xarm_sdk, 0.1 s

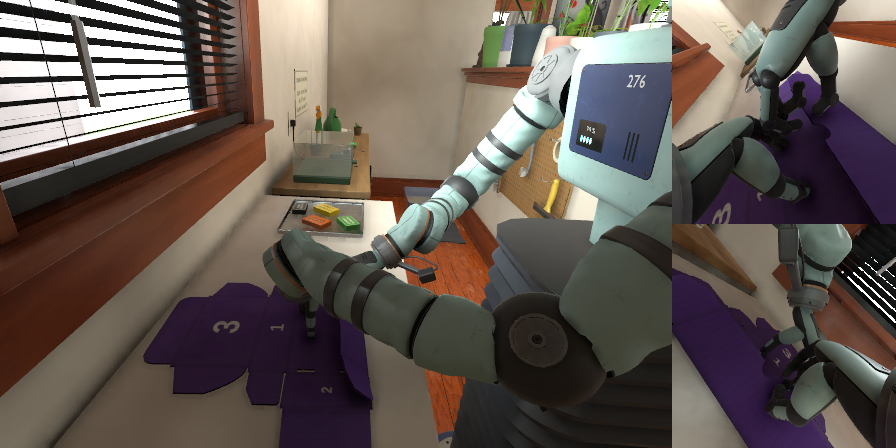R 461 6 35, 32 12 -94, 89 31 34, 6, tips 15 27 88, 15 54 91, 5 37 59. L 509 23 15, -6 -3 -100, -24 97 -2, 52, tips 13 -6 105, 17 -72 105, 4 -71 105. Base. Camera 433 537 424, 6 -92 -40, -100 -8 2
right.set_servo_cartesian([460.8, 6.2, 34.7, 159.9, -0.2, 109.2])
right.set_gripper_position(66)
right.move_thumb(14.8, 26.7, 87.9)
right.move_index(14.6, 54.4, 91.2)
right.move_middle(5.3, 36.7, 58.6)
left.set_servo_cartesian([509.5, 23.3, 15.2, -179.1, -3.9, -166.1])
left.set_gripper_position(552)
left.move_thumb(12.6, -6.4, 104.8)
left.move_index(17.5, -72.0, 105.5)
left.move_middle(3.6, -70.6, 105.2)
base.move(0.0, 0.0, 0.0)

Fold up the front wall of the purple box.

right.set_servo_cartesian([439.7, 5.5, 40.0, 164.6, -0.2, 109.2])
right.set_gripper_position(234)
right.move_thumb(12.8, 9.7, 92.9)
right.move_index(13.6, 59.5, 92.2)
right.move_middle(5.3, 36.7, 62.6)
left.set_servo_cartesian([508.1, 25.3, 0.5, -180.0, -4.8, -166.2])
left.set_gripper_position(565)
left.move_thumb(13.6, -8.5, 105.1)
left.move_index(17.4, -72.2, 105.4)
left.move_middle(3.7, -76.3, 108.1)
base.move(-0.1, -0.1, 0.0)
